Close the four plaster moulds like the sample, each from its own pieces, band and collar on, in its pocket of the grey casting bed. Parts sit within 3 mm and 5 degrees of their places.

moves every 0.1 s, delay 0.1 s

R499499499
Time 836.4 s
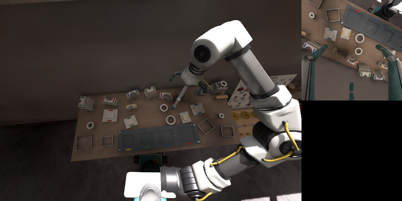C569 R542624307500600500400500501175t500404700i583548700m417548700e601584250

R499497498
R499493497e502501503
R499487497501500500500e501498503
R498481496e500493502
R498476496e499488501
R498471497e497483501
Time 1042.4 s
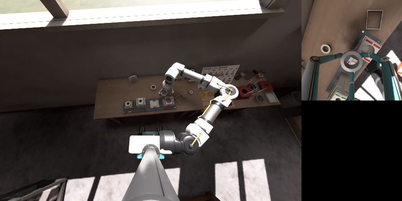C569 R534720353493600500510501401065t500461699i534519700m467519700e618642312

R528501473
R516509483
R507514492
R501517496
R499519498
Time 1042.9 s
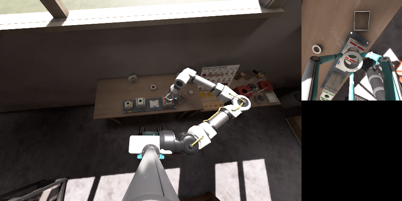C569 R545720342488599499510500400065t500461699i534519700m467519700e629645298

R499520499500500500500
R499520499e503506497
R499517499
R499514499
hold
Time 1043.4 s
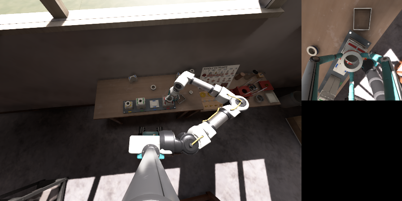C569 R545729342488599499510500401065t500461699i534519700m467519700e629648298

R499504499
hold
hold
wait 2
R499500499501500501500
R499502500
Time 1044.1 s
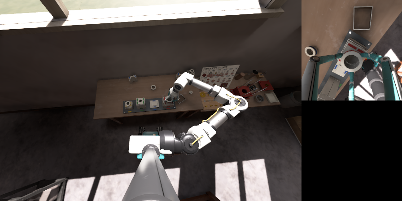C569 R545732342488599499510500400065t500461699i534519700m467519700e629649298

R499504500
R499504499
R500504499
R501503499
R500503499500500497500
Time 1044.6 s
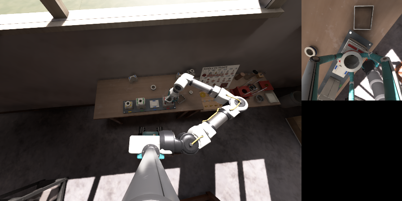C569 R546733342487599499510501401065t500461699i534519700m467519700e630650298

R498504499501500494500
R494503499501500491500
R493502499501500489500
R494502499
R497504499
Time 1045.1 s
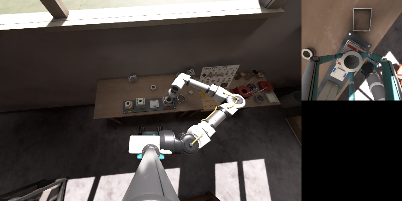C569 R545735342496600500510501400065t500461699i534519700m467519700e626649303

R498504499
R499503499
hold
hold
Rt500484500i514508500m486508500
Rt500479500i519511500m481511500
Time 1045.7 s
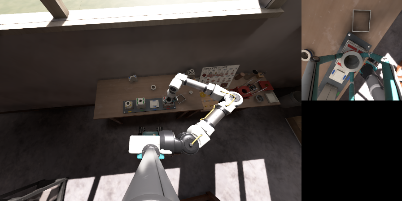C569 R545736343500600500510500400065t500461699i534519700m467519700e624649306

Rt500478500i521512500m479512500
Rt500497500i517510500m492504500
Rt500507500i506504500m504497500
Rt500509500i493496500m508495500
Ri489494500
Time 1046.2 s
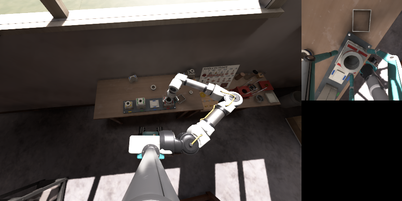C569 R545737342499600500510500400107t500444700i557532700m449529700e624649305

Ri491495500
Ri495497500m503499500
R499499499i492496499m505498499
Ri489495499m506497499
Ri487494499m508497499
Ri484494498m508498499
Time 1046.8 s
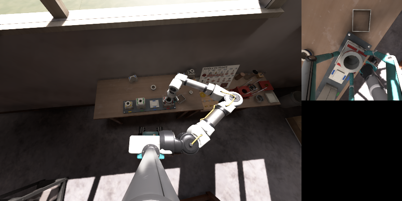C569 R545737342499600500510500400093t500448700i547526699m454526699e625649305

Ri485495499m499501501
R497495499m495502501
R497488499i487496500m495502501
R499480499i505502501m496501500
R501473500i517506501m499500500
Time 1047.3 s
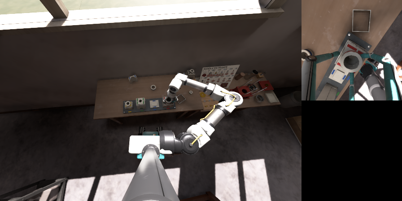C569 R545736342499600500510500401081t500448700i533522699m457525700e624648305

R507472503i518506501
R517473508i507502500e510490485
R532478515i498499500e516493477
R548485521500500499500i495499500e520498471
R561494527i497499500e521502468
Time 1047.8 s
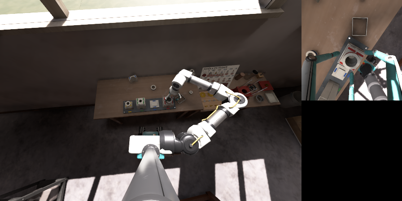C569 R550726345499600500510501401092t500448700i548526700m456526700e628645301

R569502532
R574508534
R576514535
R577518535
R576521535
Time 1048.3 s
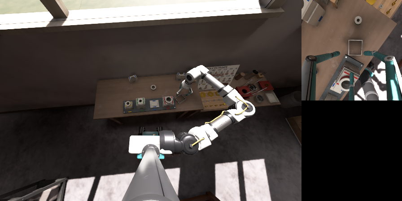C569 R578726359499600500510500401090t500448700i545526700m456526700e635647290

R572523533
R565525529e500507501
R552526523
R537526516
R522526510
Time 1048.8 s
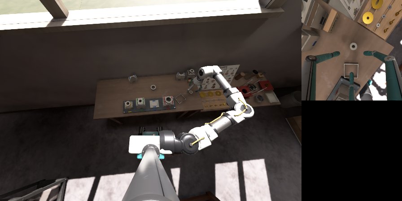C569 R607737372499600500510500401090t500448700i545526700m456525700e635650288

R510526504
R503524501
R500522500
R499519499
R499517499
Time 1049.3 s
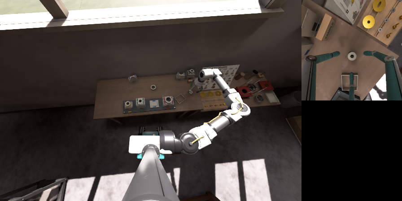C569 R613748375500600500510500401090t500448700i545526700m456525700e634654290

R499512499
hold
hold
hold
hold
